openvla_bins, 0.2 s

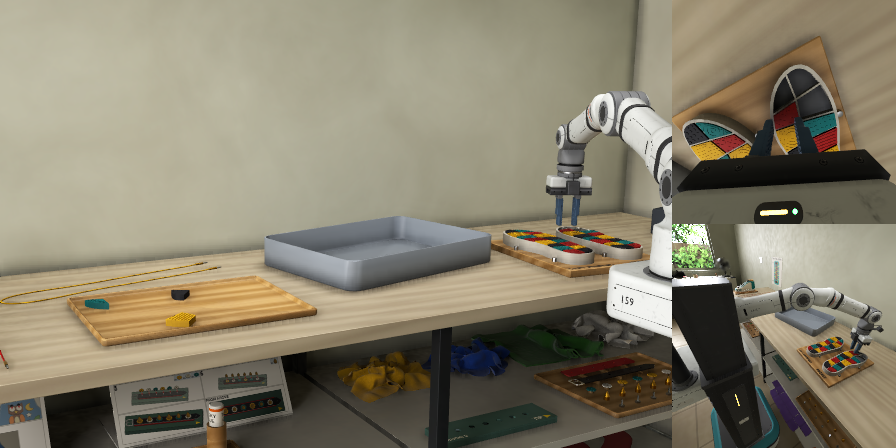R 620 -8 2296, -1 98 19, 100 1 3, 30. Base. Camera 492, 1 -98 -19

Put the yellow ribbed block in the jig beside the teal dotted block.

114 109 111 127 133 129 130 128 128 128
